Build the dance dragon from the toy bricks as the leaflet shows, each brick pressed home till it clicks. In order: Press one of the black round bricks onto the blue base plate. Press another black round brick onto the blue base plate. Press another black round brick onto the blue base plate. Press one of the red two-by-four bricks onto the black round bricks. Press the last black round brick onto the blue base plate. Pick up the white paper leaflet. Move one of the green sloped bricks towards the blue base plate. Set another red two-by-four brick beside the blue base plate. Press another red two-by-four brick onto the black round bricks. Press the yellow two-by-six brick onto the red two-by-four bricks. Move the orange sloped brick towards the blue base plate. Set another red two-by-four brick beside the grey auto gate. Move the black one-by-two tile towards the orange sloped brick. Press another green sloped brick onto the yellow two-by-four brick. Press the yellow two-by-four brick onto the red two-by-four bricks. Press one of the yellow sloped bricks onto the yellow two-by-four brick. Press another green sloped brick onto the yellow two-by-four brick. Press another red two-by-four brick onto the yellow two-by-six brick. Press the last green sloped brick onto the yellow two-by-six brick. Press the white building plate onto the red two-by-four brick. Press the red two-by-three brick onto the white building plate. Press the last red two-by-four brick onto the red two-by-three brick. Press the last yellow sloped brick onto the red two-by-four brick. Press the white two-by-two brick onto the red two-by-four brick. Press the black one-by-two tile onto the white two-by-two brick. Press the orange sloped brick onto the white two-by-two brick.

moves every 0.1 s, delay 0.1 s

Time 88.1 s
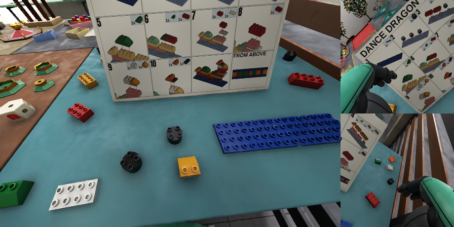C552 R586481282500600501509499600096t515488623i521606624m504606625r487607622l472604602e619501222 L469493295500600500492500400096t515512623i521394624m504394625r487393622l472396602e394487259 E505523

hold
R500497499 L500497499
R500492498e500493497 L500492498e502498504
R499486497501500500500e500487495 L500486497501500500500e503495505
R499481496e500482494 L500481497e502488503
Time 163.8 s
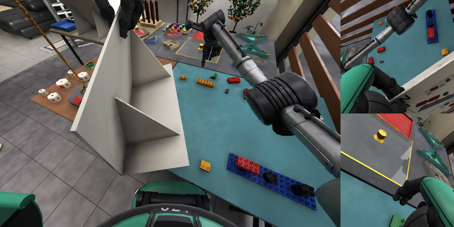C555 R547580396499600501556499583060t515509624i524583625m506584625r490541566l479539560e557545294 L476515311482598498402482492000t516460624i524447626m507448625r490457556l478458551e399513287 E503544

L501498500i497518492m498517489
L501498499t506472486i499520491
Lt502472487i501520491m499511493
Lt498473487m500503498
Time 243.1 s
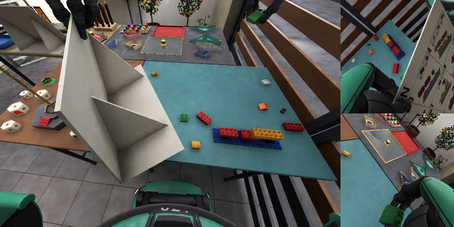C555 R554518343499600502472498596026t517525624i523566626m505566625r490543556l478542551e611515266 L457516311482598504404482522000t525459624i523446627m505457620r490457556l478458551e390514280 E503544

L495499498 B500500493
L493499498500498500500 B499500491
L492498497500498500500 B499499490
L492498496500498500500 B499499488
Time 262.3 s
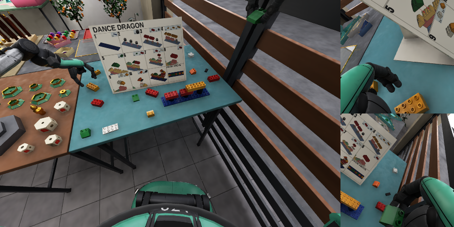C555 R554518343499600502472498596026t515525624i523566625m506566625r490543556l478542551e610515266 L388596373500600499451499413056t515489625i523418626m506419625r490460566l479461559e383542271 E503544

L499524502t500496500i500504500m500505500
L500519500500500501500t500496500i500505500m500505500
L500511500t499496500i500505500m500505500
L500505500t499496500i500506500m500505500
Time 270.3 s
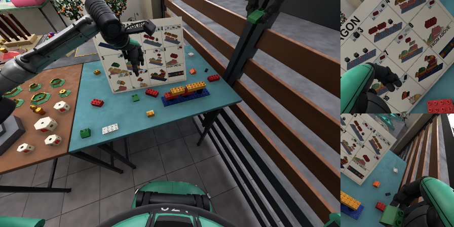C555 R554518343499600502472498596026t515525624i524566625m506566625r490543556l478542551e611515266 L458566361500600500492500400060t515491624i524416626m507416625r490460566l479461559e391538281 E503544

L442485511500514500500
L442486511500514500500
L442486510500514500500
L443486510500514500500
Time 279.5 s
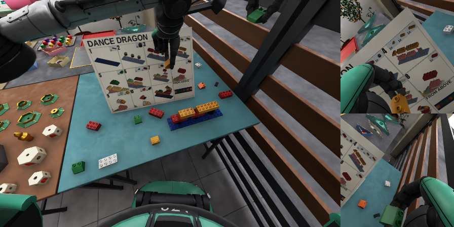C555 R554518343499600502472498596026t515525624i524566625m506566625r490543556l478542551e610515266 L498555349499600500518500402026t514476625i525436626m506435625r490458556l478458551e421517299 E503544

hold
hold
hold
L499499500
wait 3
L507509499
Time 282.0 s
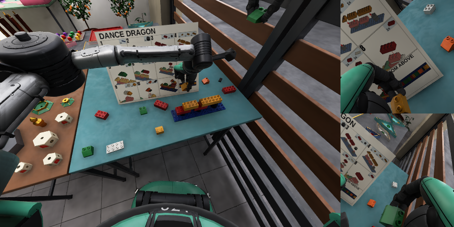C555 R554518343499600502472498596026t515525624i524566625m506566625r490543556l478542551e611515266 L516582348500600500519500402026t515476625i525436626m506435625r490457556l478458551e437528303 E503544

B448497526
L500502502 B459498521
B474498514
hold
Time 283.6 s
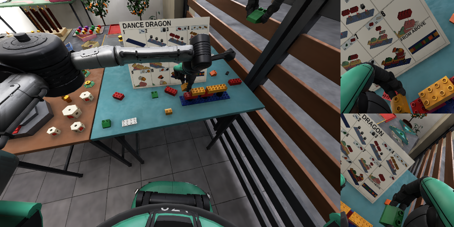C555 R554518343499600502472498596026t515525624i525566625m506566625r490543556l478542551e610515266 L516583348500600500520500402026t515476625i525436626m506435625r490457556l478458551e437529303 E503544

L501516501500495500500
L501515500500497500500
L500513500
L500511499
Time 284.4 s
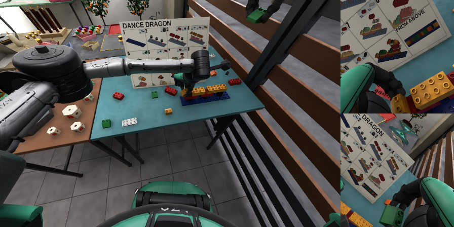C555 R554518343499600502472498596026t515525624i525566625m506566625r490543556l478542551e610515266 L516592348500600500525500403026t514476625i525436626m506435625r490457556l478458551e439533303 E503544

hold
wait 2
L500505499499500501500
L500505499499500502500
L501505499499500503500
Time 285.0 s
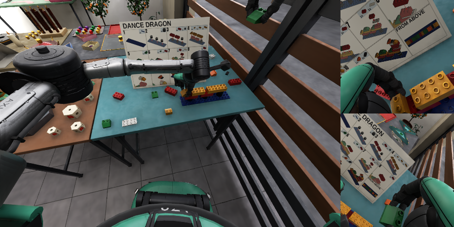C555 R554518343499600502472498596026t515525624i525566625m506566625r490543556l478542551e611515266 L516592348500600500525500403026t514476624i525436626m506435625r490457556l478458551e440533303 E503544

hold
L501505499500500502500
L500505500
L500505500499500501500
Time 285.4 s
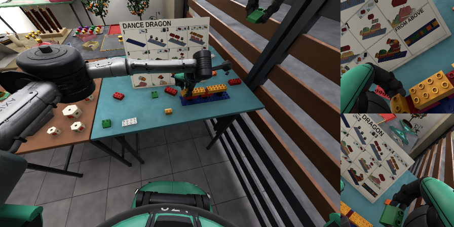C555 R554518343499600502472498596026t515525624i525566625m506566625r490543556l478542551e611515266 L516592348497600500525501403025t514476624i525437625m505435625r490457556l478458551e441533303 E503544

hold
hold
L499502499500500498500i496517495m501513495
L498500499501500497500
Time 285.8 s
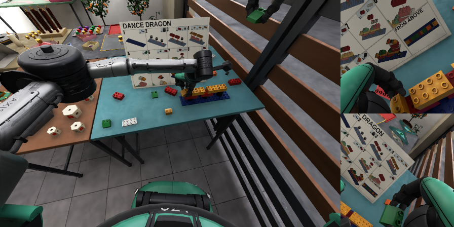C555 R554518343499600502472498596026t515525624i525566625m506566625r490543556l478542551e610515266 L516592348497600500525501403025t514476624i525437625m505435625r490457556l478458551e441533303 E503544

L498498500
Rt504529490 L499497500500500499500
Lt504473491i496517494m499511495
Lt504478494i496514495m499508497
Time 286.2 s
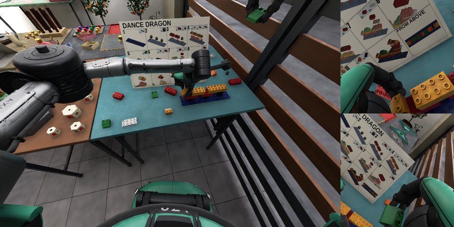C555 R554518343499600502472498596026t516525624i525566626m506566625r490543556l478542551e610514266 L516591348500600501525500403025t514476624i525436626m507435625r490457556l478458551e439533302 E503544

hold
hold
hold
hold
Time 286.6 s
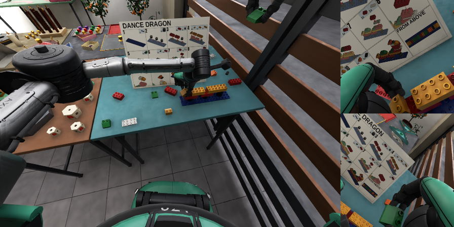C555 R554518343499600502472498596026t516525624i525566626m506566625r490543556l478542551e610515266 L516591348500600500525500403026t515476625i523436626m506435625r490457556l478458551e439533302 E503544

L500500499
Lt500482495i500501500m500514495
hold
hold
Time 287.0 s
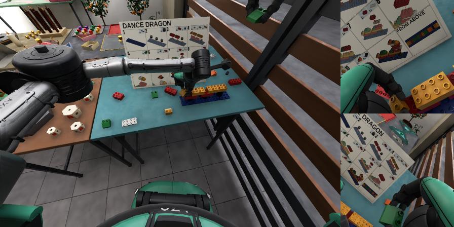C555 R554518343499600502472498596026t516525624i525566626m506566625r490543556l478542551e610515266 L516591348500600501525500403019t517472624i522444624m507432626r490457556l478458551e439533302 E503544

hold
L496492498t499482494i500502499m499514494
L489487497
L473492494
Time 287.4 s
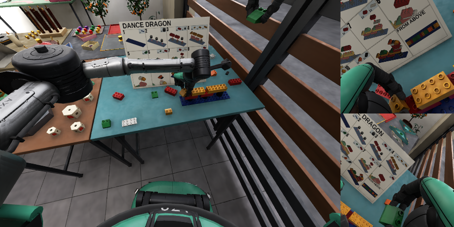C555 R554518343499600502472498596026t516525624i525566626m506566625r490543556l478542551e610514266 L515589347500600501525500403019t516472624i523443624m507432626r490457556l478458551e437532302 E503544

L459503490e459498494
L450509488t498482494m500516493e451500490
L448510488t498479493i499503499m500517493e450501486
L447512488t499476492i499505499m499519492e451502482
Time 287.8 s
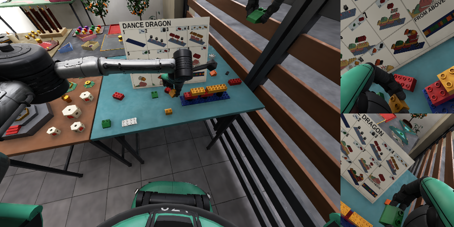C555 R554518343499600502472498596026t516525624i525566626m506566625r490543556l478542551e610515266 L498590344501600501525501403019t516472624i523444624m507432626r490457556l478458551e418532299 E503544

L448512488499500501500t500475491e453501478
L451512488e457501476
L455510489i500503499m499520491e462501476
L464509491e470501479
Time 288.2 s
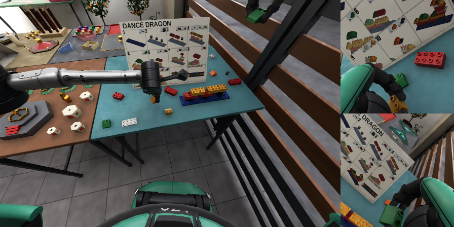C555 R554518343499600502472498596026t516525624i525566626m506566625r490543556l478542551e610515266 L477595339500600500525500403018t515471624i523445624m506432626r490457556l478458551e400533289 E503544

L474506494
L486503497
hold
hold
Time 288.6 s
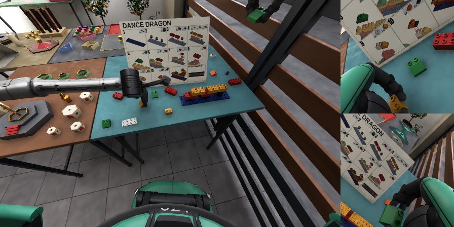C555 R554518343499600502472498596026t516525624i525566626m506566625r490543556l478542551e611515266 L468597337500600500525500403018t515471624i523445624m506432626r490457556l478458551e394533285 E503544

hold
L500505500
L500510500
L500512500t500476491i499501499m499521490
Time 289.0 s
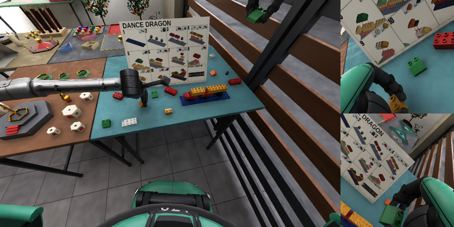C555 R554518343499600502472498596026t516525624i525566626m506566625r490543556l478542551e610515266 L468599337500600500525500403018t515471624i523445624m506432626r490457556l478458551e394534285 E503544

L500510500
L500508500
L501506500
L501503500
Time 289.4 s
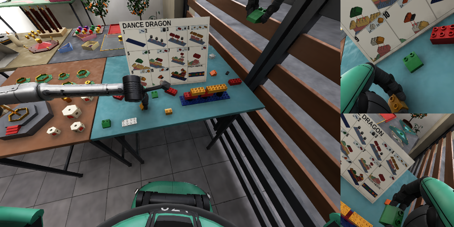C555 R554518343499600502472498596026t516525624i525566626m506566625r490543556l478542551e610514266 L468603337500600500525500403018t515471623i522445624m505432626r490457556l478458551e395535285 E503544

L500502500
Ri497485495 Lt499476491i500501500
hold
hold
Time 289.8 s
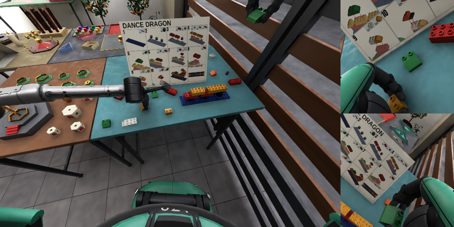C555 R554518343499600502472498596026t516525624i524566625m506566625r490543556l478542551e610515266 L468603337500600500525500403018t515471623i523444624m505432626r490457556l478458551e395536285 E503544

Lt499488497i500501500m501512496
Lt501500500i500500499m500501500
Lt500501500i500499500m500499500
Lt500501500i500498500m499499500
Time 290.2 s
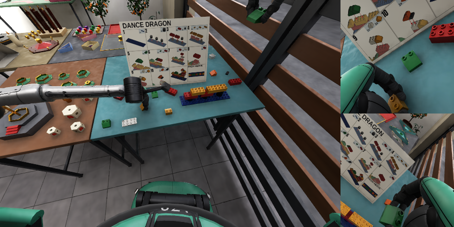C555 R554518343499600502472498596026t516525624i523566625m506566625r490543556l478542551e610515266 L468603337500600500525500403020t515473624i523444624m505431626r490457556l478458551e395536285 E503544

Lt500501500i500497501m500498500
Lt500502499i500496500m500498499
L500499500t500508500i500486501m501492499r500501504l500501503
Lt500513500i500482501m501488499
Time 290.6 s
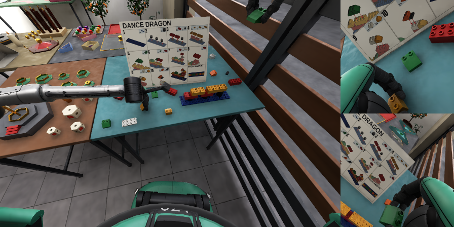C555 R554518343499600502472498596026t516525624i523566625m506566625r490543556l478542551e610515266 L468603337500600500525500403026t515475623i523440624m505428625r490457556l478458551e395536285 E503544

Lt500514501i501479501m501486500r500502507l501502506
Lm501493500r500500504l500501503
Lm501499500r500499503l500500503
Lr500500502l500500502
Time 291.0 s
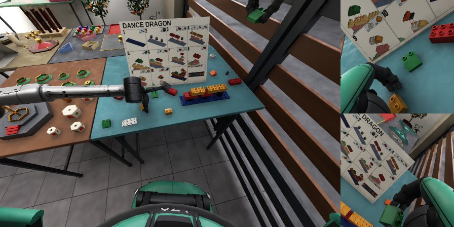C555 R554518343499600502472498596026t516525624i523566625m506566625r490543556l478542551e610514266 L468603337500600500525500403058t515489624i524418625m506414625r490459563l478460556e395536285 E503544

Li500499500
hold
Lr500501501l501500501
hold
L500491499500499500500r500501501
Rt502528490 L500477499500498500500l500501501
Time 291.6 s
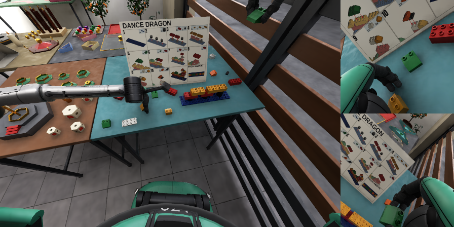C555 R554518343499600502472498596026t516525624i523566625m506566625r490543556l478542551e610514266 L468602337500600500525500403059t515490624i524416625m507416625r490460565l479460559e395535285 E503544

L499471500500492500500r500500501e502487503
L496475499500482500500
L496485499500478501500
L497499499500481501500
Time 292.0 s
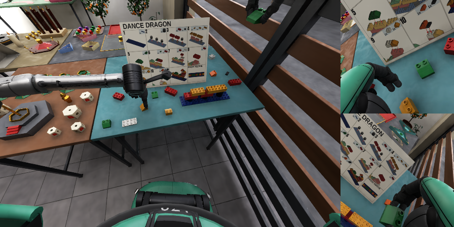C555 R554518343499600502472498596026t516525624i523566625m506566625r490543556l478542551e610515266 L467593337500600500545500410059t515490624i524416625m507416625r490460566l478461560e397532287 E503544

L498505500500488500500
L499504500500494500500
hold
hold
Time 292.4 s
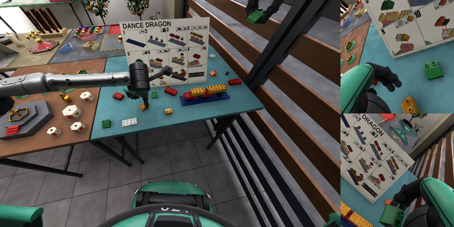C555 R554518343499600502472498596026t516525624i523566625m506566625r490543556l478542551e611515266 L466594337500600500554500416059t515490624i524416625m507416625r490460566l478461560e400534289 E503544

hold
L498507500500503500500t500495500i500505500m500505500
L497515500499506500500
L497520500t500495500i500505500m500505500
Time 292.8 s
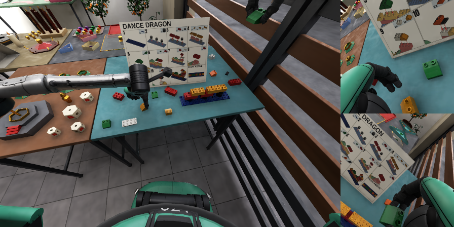C555 R554518343499600502472498596026t516525624i523566625m506566625r490543556l478542551e610515266 L465597337500600500551500414052t515487624i524420625m507420625r490460566l478461560e398535288 E503544

L499519500500502500500t500496500i500505500m500505500
L500515500t500496500i500505500m500505500e501503501
L501510500t500496500i500505500m500505500
L500505500t500496500i500505500m500505500
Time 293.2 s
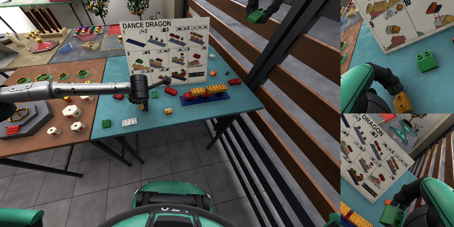C555 R554518343499600502472498596026t516525624i523566625m506566625r490543556l478542551e610515266 L465603337499600500549500413041t515482624i524426625m506426625r490460566l478461560e399536288 E503544

Lt500496500i500505500m500505500
Lt500496500i500505500m500505500
L500499500t500496500i500505500m500505500
L500498500t500495500i500505500m500505500
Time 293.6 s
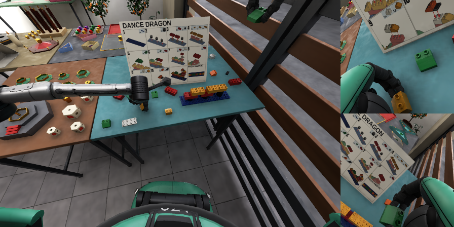C555 R554518343499600502472498596026t516525624i523566625m506566625r490543556l478542551e610514266 L465604337500600500549500413031t515478625i524432625m506432625r490460566l478461560e399536288 E503544

L501495500t500498500i500505500m500505500
L502484500t500494499i500503499m500502499
L506474501500502500500t501483496i499507498m499506498r500500497l501499498
L523472505500505500500t503472491i498511496m499510495
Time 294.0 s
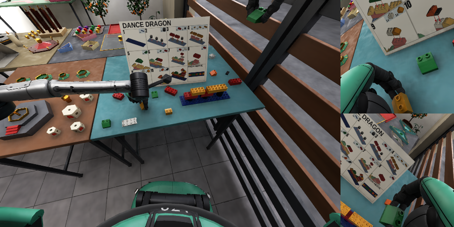C555 R554518343499600502472498596026t516525624i523566625m506566625r490543556l478542551e610514266 L466598337500600500549500413028t515477625i524434625m506434625r490460566l479461559e399534288 E503544

L542477508500508500500t503471490i498513496m499512495r500500497l501500497e527492519
L553481511500510500500t503471490i498515495m500514494r500500497l501500497e538492523
L555483512500511500500r500500497e541493521
L555484512500511500500r500500497l500500498e541494518
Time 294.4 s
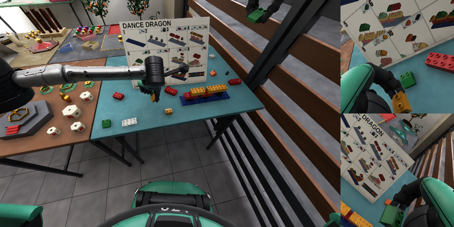C555 R554518343499600502472498596026t516525624i523566625m506566625r490543556l478542551e610515266 L486590341499600500537500407026t515475624i524434625m507434625r490460561l479460556e413532296 E503544

L555485511500510499500r500500497l500500498e543495516
L554487511500510499500e542496512
L550490510501510500500r500499497l500499498e540497509
L540495508501508500500e532498505
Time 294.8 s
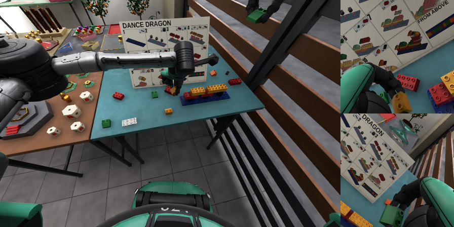C555 R554518343499600502472498596026t516525624i523566625m506566625r490543556l478542551e610515266 L508585346499600499523500403026t515475624i524434625m507434625r490460558l479460553e431530302 E503544

L528502505501506499500
L515503503r500499499l500499499
Rt501528490
hold
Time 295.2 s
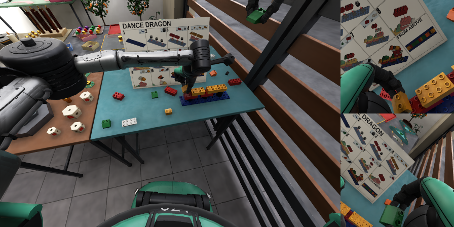C555 R554518343499600502472498596026t515525624i523566625m506566625r490543556l478542551e610515266 L516585347500600500518500402026t515475624i524434625m507434625r490459557l478459552e437530302 E503544

Lr499499499l500499499
L499500500
L499506500500498500500
L498512500500497500500
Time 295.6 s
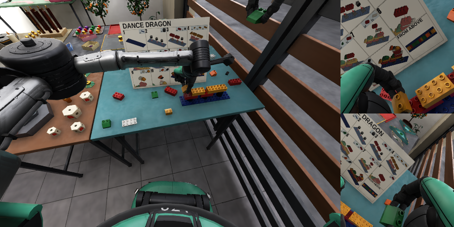C555 R554518343499600502472498596026t514525624i523566625m506566625r490543556l478542551e610515266 L516586347500600500519500402026t515475624i524434625m507434625r490458556l478458551e437531302 E503544

L499514500
L499512500500499500500
L500509499
L500507499
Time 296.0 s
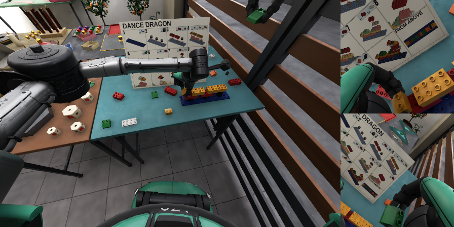C555 R554518343499600502472498596026t514525624i523566625m506566625r490543556l478542551e610515266 L515591347500600500521500402026t515475624i524434625m507434625r490458556l478458551e437533302 E503544

L500505500
L500505500
L500505500
L499505500
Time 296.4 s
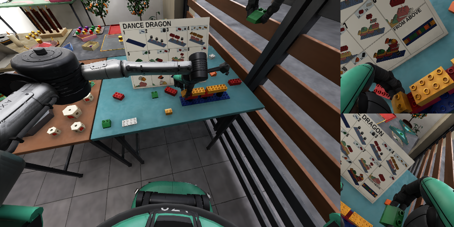C555 R554518343499600502472498596026t514525624i523566625m506566625r490543556l478542551e611515266 L515593348500600500521500402026t515475624i524434625m507434625r490458556l478458551e438534302 E503544

hold
L500503500500500501500
L500504500499500502500
L500504500499500502500
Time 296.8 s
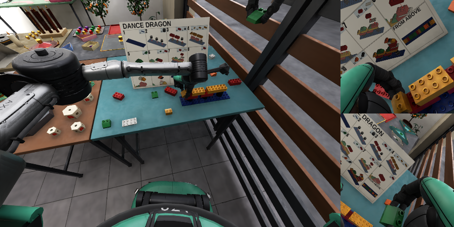C555 R554518343499600502472498596026t514525624i523566625m506566625r490543556l478542551e611515266 L515593348499600500520500402026t515475624i524435625m507434625r490458556l478458551e438535302 E503544

L500505500
L500505500500500502500
Rt503528491
Lt504471491r500499500
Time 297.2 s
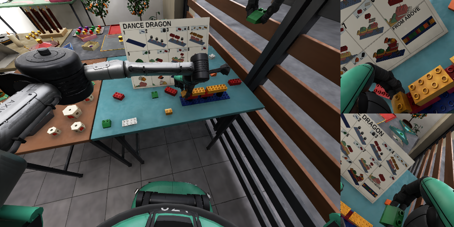C555 R554518343499600502472498596026t515525624i523566625m506566625r490543556l478542551e611515266 L515593348497600500521501402026t515475624i524435625m507434625r490458556l478458551e439534303 E503544

L500505500499500500500
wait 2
L500503500t502485496i499507498m499507498
L499501500t500499500i500500501m500501500
L499500500t500501500i500499500m500499500
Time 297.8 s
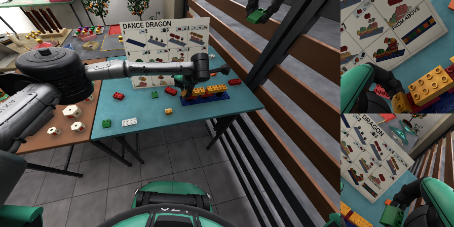C555 R554518343499600502472498596026t515525624i523566625m506566625r490543556l478542551e611515266 L515593348497600500521500402027t515476624i524434625m507434625r490457556l478458551e439534303 E503544

L499498500t500501500i500499500m500498500
L499487500t500501500i500498500m500498500
R499502500 L498476499500501500500t500502500i500497500m500497500
R494513501500501500500 L489471495500505500500t500507500i500491500m500492500r500502503l501502502
